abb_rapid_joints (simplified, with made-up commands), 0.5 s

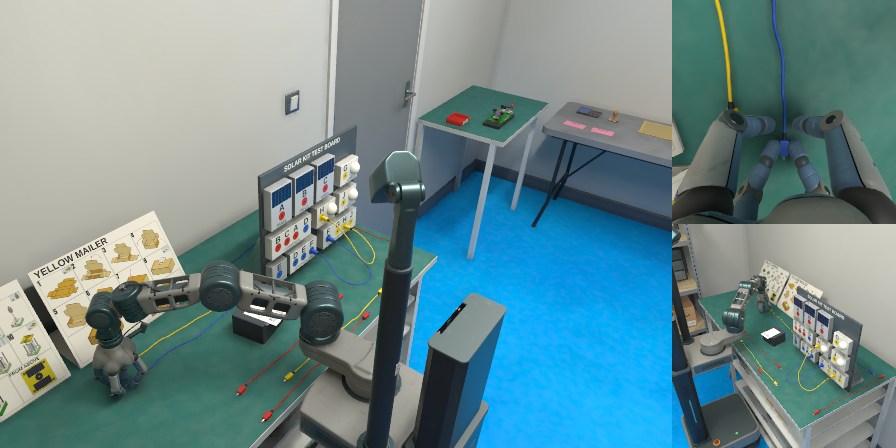R joints -5 -39 62 47 1 72 -93, 602 385 20, 0 -2 -100, -72 69 -1, 29, tips 0 -29 157, 28 0 158, 0 19 159, -19 0 159. Torso joints 585. Base. Camera -444 914 1214, 49 -69 -53, -80 -60 4
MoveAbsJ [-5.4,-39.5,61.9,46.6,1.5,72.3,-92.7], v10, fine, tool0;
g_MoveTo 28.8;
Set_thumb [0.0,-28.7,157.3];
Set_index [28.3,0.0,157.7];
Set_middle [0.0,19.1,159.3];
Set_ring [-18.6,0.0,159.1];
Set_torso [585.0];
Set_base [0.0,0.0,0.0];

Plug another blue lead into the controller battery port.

MoveAbsJ [-0.8,-42.8,59.4,48.8,-5.4,69.9,-87.5], v40, fine, tool0;
g_MoveTo 13.9;
Set_thumb [0.0,-29.0,157.3];
Set_index [28.1,0.0,157.8];
Set_middle [0.0,2.1,151.3];
Set_ring [-1.9,0.0,151.1];
Set_base [-0.1,0.0,0.0];
